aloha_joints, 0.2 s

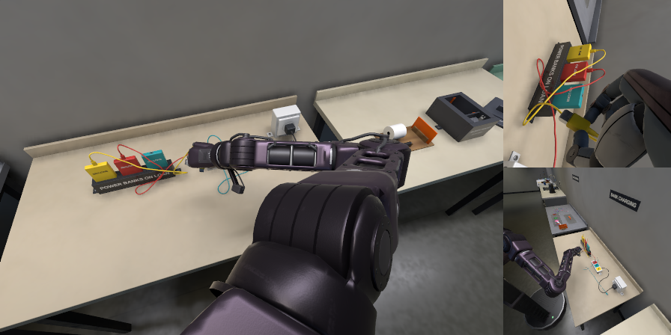R joints -32 58 12 124 20 -37 -2, 406 -366 194, 42 -43 -80, 83 53 15, 5, tips 16 26 90, 15 49 91, 6 38 52, -9 36 47, -19 36 43. Torso joints 804. Base. Head -61 53. Camera 85 -69 718, 29 -53 -80, -88 -48 0
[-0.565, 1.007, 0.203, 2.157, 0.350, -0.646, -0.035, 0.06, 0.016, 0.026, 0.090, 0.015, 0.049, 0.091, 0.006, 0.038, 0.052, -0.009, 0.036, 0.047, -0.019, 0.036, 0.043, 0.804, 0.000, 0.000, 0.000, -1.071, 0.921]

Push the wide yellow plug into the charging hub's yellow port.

[-0.694, 1.059, 0.305, 2.053, 0.304, -0.451, -0.135, 0.00, 0.016, 0.039, 0.084, 0.017, 0.038, 0.084, 0.006, 0.038, 0.052, -0.009, 0.036, 0.047, -0.019, 0.036, 0.043, 0.804, 0.000, 0.000, 0.000, -1.068, 0.921]
